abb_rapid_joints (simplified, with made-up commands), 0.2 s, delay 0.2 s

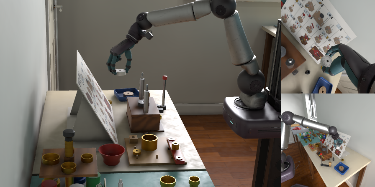R joints -1 26 -33 85 50 53 -69, 599 -129 179, 1 -1 -100, 95 32 0, 41, tips 15 18 124, 24 74 126, 6 75 126, -10 43 56, -22 41 51. Torso joints 558. Base. Camera 776 1777 801, -13 -93 -35, -99 12 4
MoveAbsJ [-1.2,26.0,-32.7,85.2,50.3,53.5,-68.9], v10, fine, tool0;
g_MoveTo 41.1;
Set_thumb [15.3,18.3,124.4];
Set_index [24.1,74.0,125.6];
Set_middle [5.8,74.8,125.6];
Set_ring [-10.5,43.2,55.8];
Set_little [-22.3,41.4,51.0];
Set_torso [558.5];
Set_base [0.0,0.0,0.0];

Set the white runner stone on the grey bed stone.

MoveAbsJ [-7.0,16.5,-29.6,88.4,45.0,65.3,-77.7], v300, fine, tool0;
g_MoveTo 25.9;
Set_thumb [16.4,32.1,122.4];
Set_index [23.1,66.9,124.6];
Set_middle [5.9,68.8,124.3];
Set_ring [-10.8,43.6,56.1];
Set_little [-21.3,40.8,51.9];
Set_base [-0.1,0.1,0.0];
